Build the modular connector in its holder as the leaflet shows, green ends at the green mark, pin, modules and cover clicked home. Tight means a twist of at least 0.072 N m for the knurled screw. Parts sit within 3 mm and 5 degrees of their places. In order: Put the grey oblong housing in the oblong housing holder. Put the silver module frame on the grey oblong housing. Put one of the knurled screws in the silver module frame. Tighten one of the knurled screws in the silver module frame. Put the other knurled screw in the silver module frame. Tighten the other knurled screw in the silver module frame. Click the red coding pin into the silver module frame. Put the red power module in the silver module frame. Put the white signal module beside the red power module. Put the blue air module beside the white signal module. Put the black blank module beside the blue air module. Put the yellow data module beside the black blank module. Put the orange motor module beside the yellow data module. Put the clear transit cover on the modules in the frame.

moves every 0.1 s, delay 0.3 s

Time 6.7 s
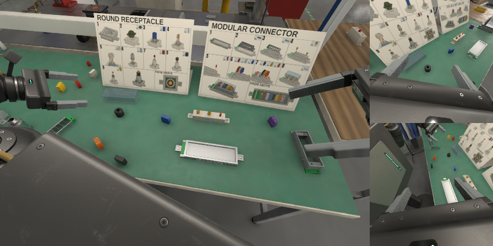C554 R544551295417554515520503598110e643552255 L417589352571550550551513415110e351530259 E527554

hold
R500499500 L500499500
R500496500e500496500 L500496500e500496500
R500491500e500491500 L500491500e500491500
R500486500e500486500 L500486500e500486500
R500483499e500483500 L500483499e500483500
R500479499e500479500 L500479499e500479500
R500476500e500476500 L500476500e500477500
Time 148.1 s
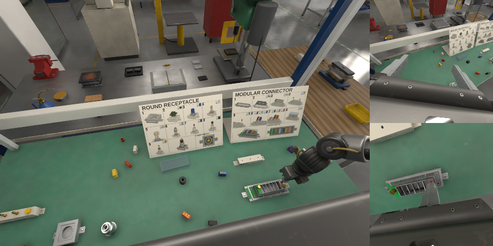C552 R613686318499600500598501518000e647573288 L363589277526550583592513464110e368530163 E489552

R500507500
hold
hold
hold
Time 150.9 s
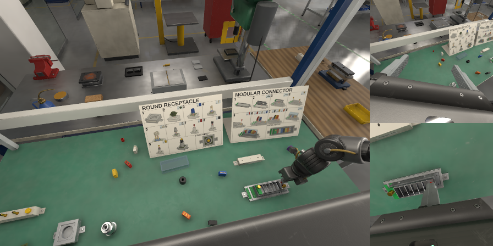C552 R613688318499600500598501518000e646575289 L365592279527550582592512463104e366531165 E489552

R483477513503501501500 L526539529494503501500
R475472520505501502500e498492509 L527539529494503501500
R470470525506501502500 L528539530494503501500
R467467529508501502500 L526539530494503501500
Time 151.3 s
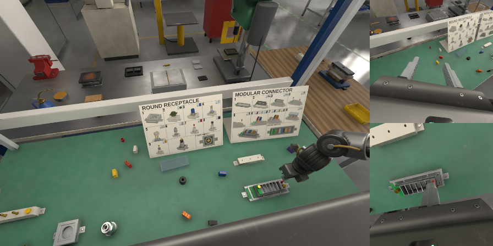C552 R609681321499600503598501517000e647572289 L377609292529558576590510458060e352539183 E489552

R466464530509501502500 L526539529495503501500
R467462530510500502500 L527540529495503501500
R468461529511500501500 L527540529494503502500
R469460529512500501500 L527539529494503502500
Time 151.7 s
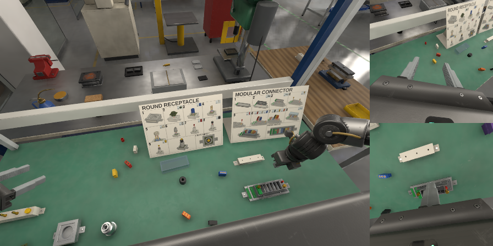C552 R598668330496599512599502516000e646570292 L387623303532563571588508453060e344546200 E489552

R470459529513500502500 L527538529494503502500
R471458528514500502500 L527539529495503501500e506526557
R472457527515499502500 L527538528495503501500
R474458525515499502500 L526538529495503502500
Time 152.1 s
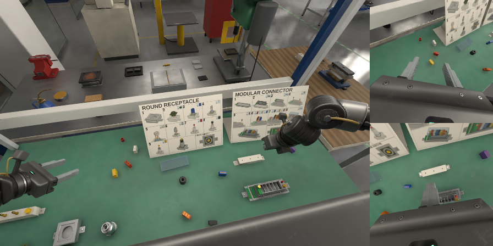C552 R584651343494596529599501516000e643569299 L398640315533570564586506449060e340559225 E489552

R477460523515499502500e488485519 L527538529495503502500
R479463521515499502500e490479518 L527539529494503502500
R483468517512500502500e492481515 L526538528494503502500
R490482509507500502500e495489508 L524536526495503502500
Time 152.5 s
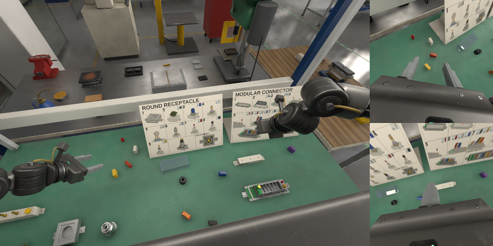C552 R571631355491585551598500517000e637565309 L411659330535575556583503444060e346573255 E489552

R497494503 L523534524496503502500
L519532519496503503500
L516529516497502502500
L510528510497501501500
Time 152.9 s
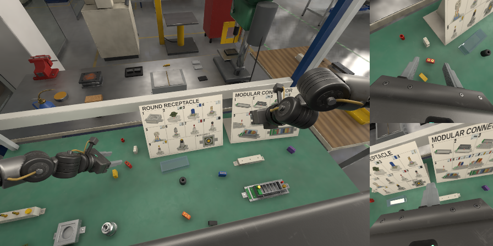C552 R567622360489579561598500518000e635559313 L422675341535580548580501440060e358583273 E489552

L505524506
L501514502
hold
hold
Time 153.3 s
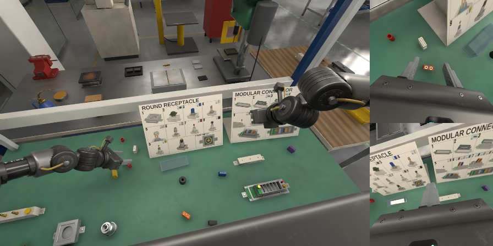C552 R567622360489579561598500518000e635559313 L426686346535583544578500438060e365589280 E489552

hold
L499508500500500501486
L499517499
L500521498500499500500
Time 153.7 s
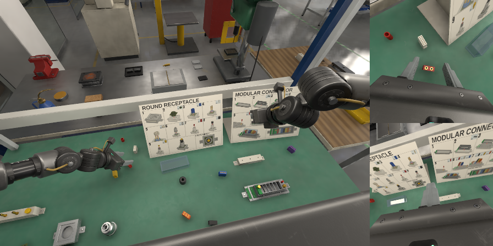C552 R567622360489579561598500518000e635559313 L427688346535583544578500438060e367591281 E489552

L499519499
L499515499
L500512499
hold
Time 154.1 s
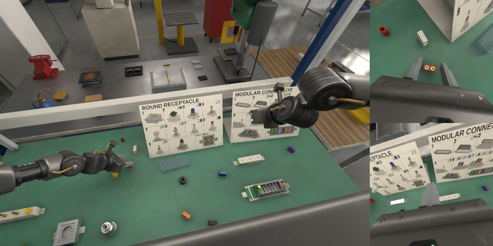C552 R567622360489579561598500518000e635559313 L426695346534583544579500439046e370595281 E489552

L500502500500499501500
hold
L500500500500500500460
L500500500500500500460
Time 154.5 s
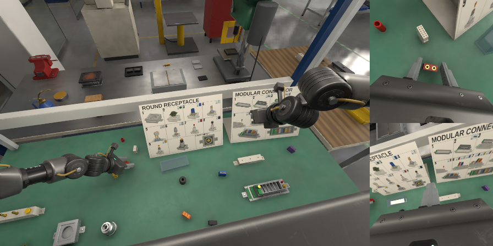C552 R567622360489579561598500518000e635559313 L426699346533583544579501439046e372598281 E489552

L500500500500500500460
L500500500500500500465
hold
hold
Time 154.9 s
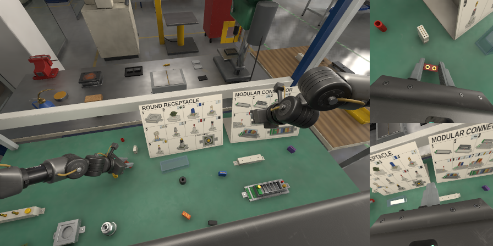C552 R567622360489579561598500518000e635559313 L426699346533583544579501439033e372598281 E489552

L500497500
L500491500
L500484500
L500477499
L500479500
L500489500
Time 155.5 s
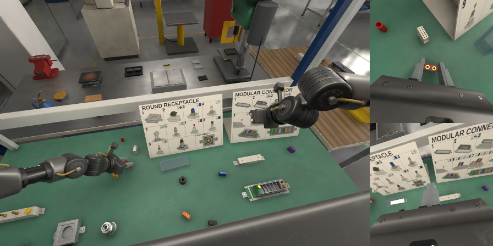C552 R567622360489579561598500518000e635559313 L426697346533583544579501439033e371597281 E489552

hold
hold
L502486501
L507472500
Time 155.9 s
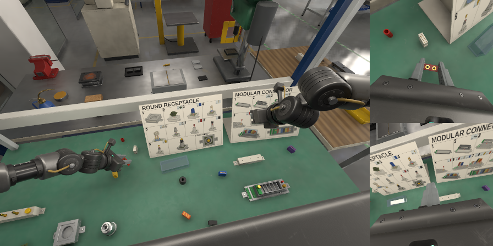C552 R567622360489579561598500518000e635559313 L426690346533583544579501439033e368593280 E489552

L521468500
L537475501500499499500e509492516
L548485502
L554492503500499500500
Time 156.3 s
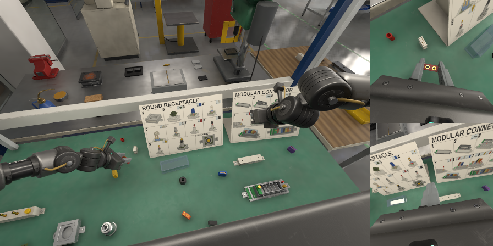C552 R567622360489579561598500518000e635559313 L428683346533583545580501439033e366589281 E489552

L556496502
L556497502500499500500
L556497502
L556497502500499500500
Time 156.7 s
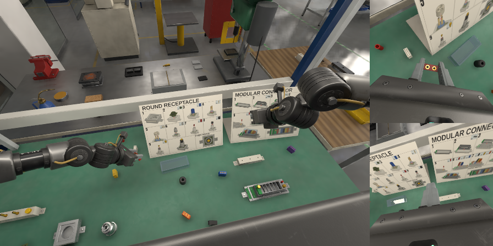C552 R567623360489579561598500518000e635560313 L449677347533583545580500440033e376591291 E489552

L556496502500499500500
L555496502500498499500
L553497501
L548498501e544505515
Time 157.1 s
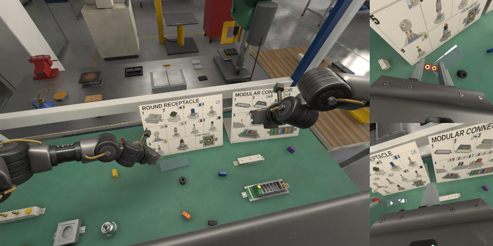C552 R567623360489579561598500518000e635560313 L470676348533583545581500441033e389595298 E489552

L543497502
L536497502500499500500
L521498500
L507499499
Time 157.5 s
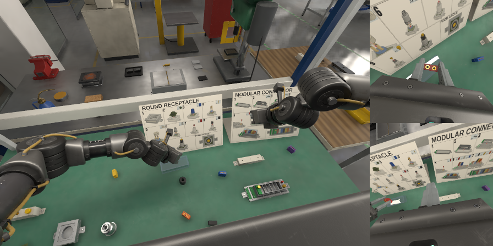C552 R567623360489579561598500518000e635560313 L492675348532583546582500443033e408598305 E489552

hold
hold
hold
hold
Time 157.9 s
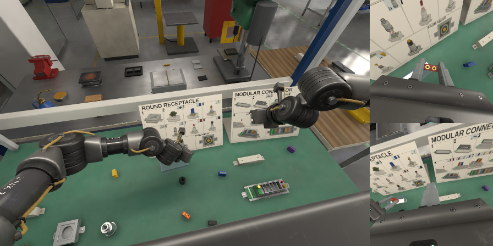C552 R567623360489579561598500518000e634560313 L502674349532583546583500444033e417599307 E489552

B500500494
B500500484
B500500472
R502500499 L502500500 B500500461
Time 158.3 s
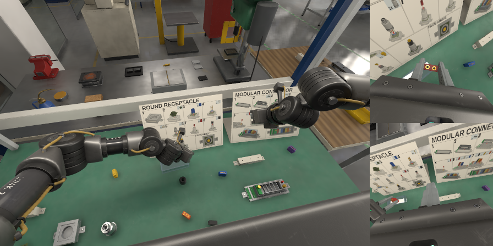C552 R567623360489579561598500518000e635560312 L502674349532583546582500443033e418599308 E489552

B500500451
R502500499 B500500442
R501499499 B500500436
B500500430
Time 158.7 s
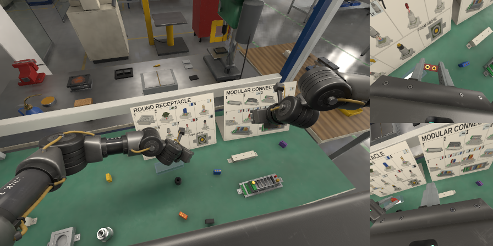C552 R567623360489579561598500518000e637560310 L503674349532583546582499443033e420599309 E489552

R500499499 L500499499 B500500426
B500500424
B500500423
B500500424
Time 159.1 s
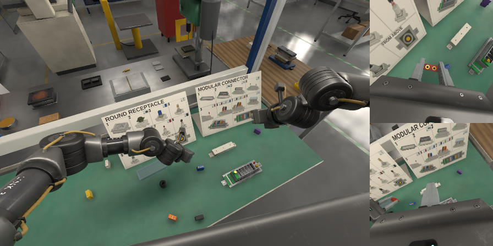C552 R567622360489579561598500518000e638559308 L502674349532583546582500443033e420599309 E489552

R500500499 B500500427
B500500432
B500500439
B500500446
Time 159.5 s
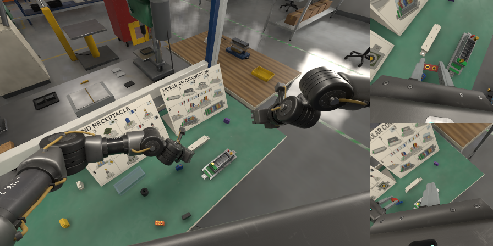C552 R567622360489579561598500518000e635559312 L502674349532583546582500443033e417599307 E489552

R498500500 B500500454
L499500500 B500500465
R498500501 B500500476
L498500500 B500500487
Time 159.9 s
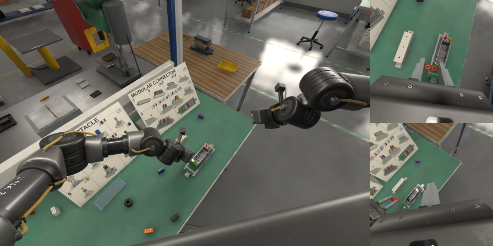C552 R567622360489579561598500518000e637559310 L502674349532583546582500443033e419599309 E489552

R498499501
R498499500 L498500500
hold
hold
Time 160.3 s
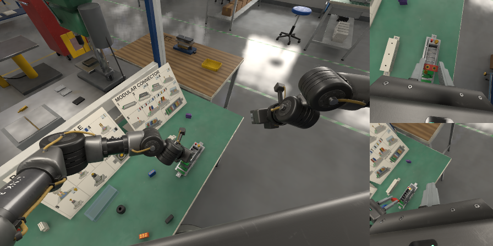C552 R567623360489579561598501518000e635560313 L502674349532583546582500443033e417599307 E489552

hold
L501506500
L502512499
L502514499
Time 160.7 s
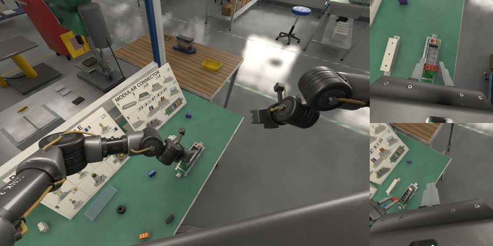C552 R567622360489579561598500518000e635560313 L502674349532583546582500443033e417599307 E489552

L502512499500501500500
L501508499
hold
hold
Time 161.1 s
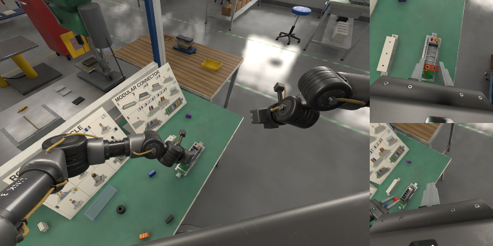C552 R567622360489579561598500518000e635560313 L503678349532583546582500443033e419601306 E489552

hold
L500501500500499501500
L500503500
L500507500
L500510500501500500500
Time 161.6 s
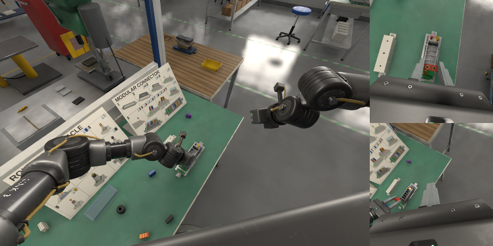C552 R567622360489579561598500518000e635559313 L503680349532583546582500443033e419602306 E489552

L500512499
L500511499
L500508500
L500506500
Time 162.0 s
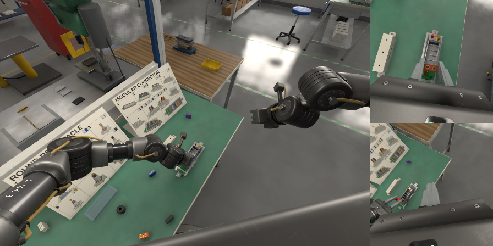C552 R567622360489579561598500518000e635560313 L503683349531583546583501443033e420603305 E489552

L500504499
L500504499
L499504500
L499505500
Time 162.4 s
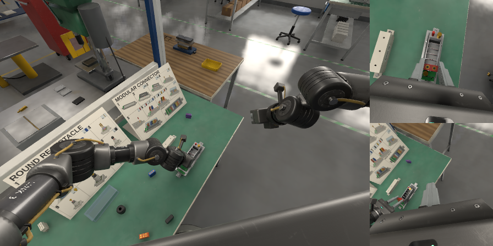C552 R567622360489579561598500518000e635559313 L503687349531583547582501443033e422605304 E489552

hold
L500502501
hold
hold
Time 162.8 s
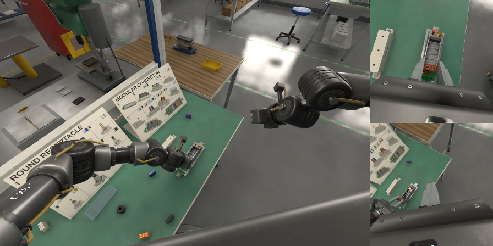C552 R567622360489579561598500518000e635560313 L503688349531583547582501443033e422605304 E489552

L500506501
L500510501
L500513501
L500513501
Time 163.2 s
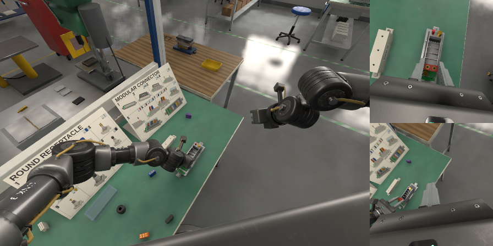C552 R567622360489579561598500518000e635560313 L503688349531583547582501443033e422605304 E489552

L500517501
L500518501
L499517500
L499516500
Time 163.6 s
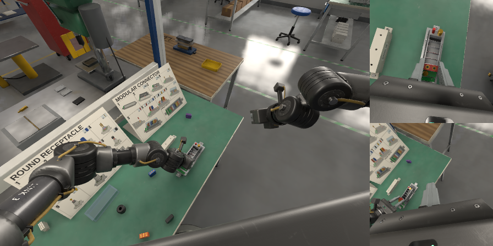C552 R567622360489578561598500518000e635560314 L503691350531582547583501444033e423607304 E489552

L499510500
L499504500
L499502500
hold
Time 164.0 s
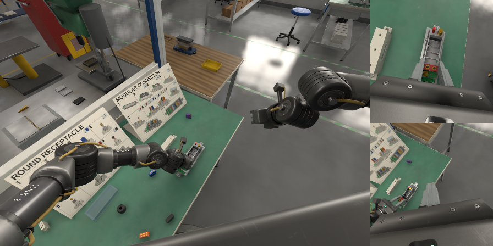C552 R567622360489578561598500518000e635560314 L504691350532582548583501444033e423607304 E489552

hold
hold
L499502500499500500517
hold
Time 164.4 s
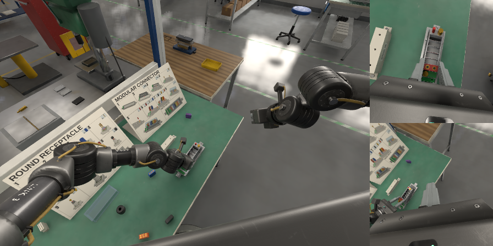C552 R567622360489579561598500518000e635559313 L503690349531582547583501444033e423606303 E489552

hold
L500500500
hold
L500494500
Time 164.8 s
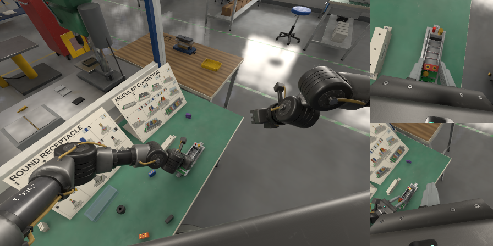C552 R567622360489579561598500518000e635559313 L503691349531583547583501444045e423606303 E489552

L500489500
L500484500
L498482499
L490483492
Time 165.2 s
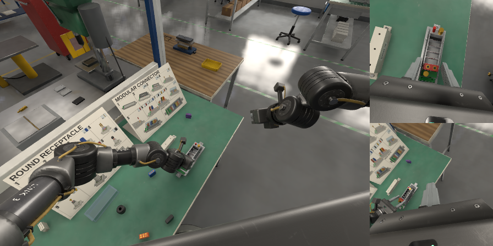C552 R567622360489579561598500518000e635559313 L503690349531583546582500443050e423606303 E489552

L480487483
L469491475500501500500
L462492470500501500510
L459493467500501500500
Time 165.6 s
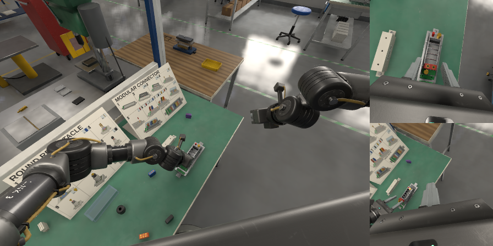C552 R567622360489579561598500518000e635559313 L500683346531583546583500444050e415603304 E489552

L458494465
L458495465500501500500
L457495465
L457495465500501500500
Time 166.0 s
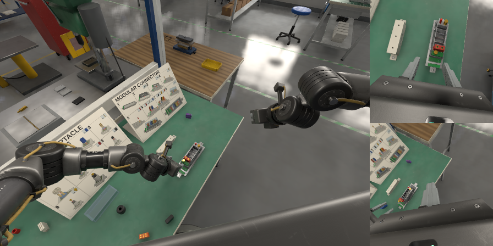C552 R567622360489579561598500518000e635559313 L487679335532583546582501443060e401602300 E489552

L457495465
L456495466500501500500
L454495468500502500500
L454495470e459483457
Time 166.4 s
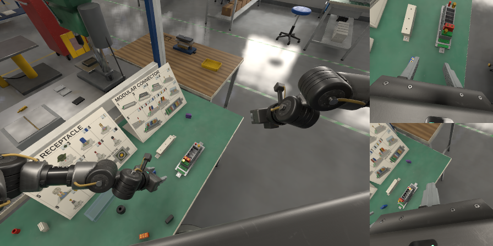C552 R567622360489579561598500518000e635559313 L466677318532583546581501441060e376598285 E489552

L453495471
L452494473500501500500
L450494474
L450495477
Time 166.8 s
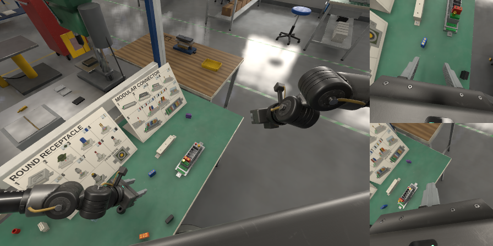C552 R567622360489579561598500518000e635559313 L449675306533583545580501440060e362594271 E489552

L449495478500501500500
L449494481
L448494483500501500500
L447495484500501500500
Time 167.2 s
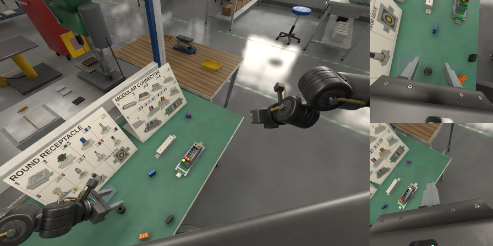C552 R567622360489579561598500518000e635560313 L428672295534583545579501439060e348583250 E489552

L446495485500501500500
L446495487
L446495488500501500500
L445496489
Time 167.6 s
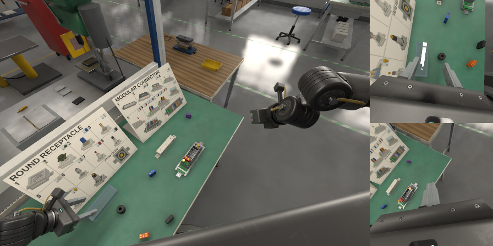C552 R567622360489579561598500518000e635560313 L403669287534583544578501438060e341566227 E489552

L446499488500501500500
L446503488500501500500
L447508488
L453516490500501500500
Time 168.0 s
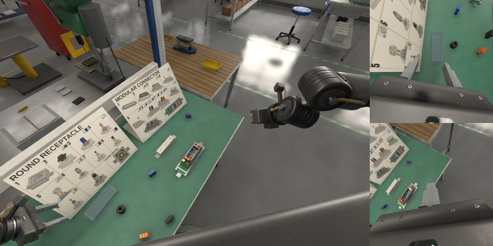C552 R567622360489579561598500518000e635560313 L380667282535583544578501437060e341558217 E489552

L461523492
L474530495499501501500
L485533497e501521523
L494531499e502521522
